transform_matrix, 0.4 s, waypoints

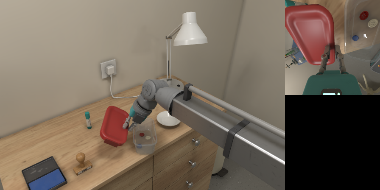R 739 -568 1005, 50 -4 -87, -87 -9 -49, 11. Camera 601 68 1549, 11 -84 -53, -99 -13 -1
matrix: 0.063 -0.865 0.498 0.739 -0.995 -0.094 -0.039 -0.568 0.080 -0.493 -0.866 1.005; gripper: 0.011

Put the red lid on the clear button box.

matrix: 0.184 -0.809 0.559 0.702 -0.978 -0.207 0.022 -0.575 0.098 -0.551 -0.829 1.013; gripper: 0.000
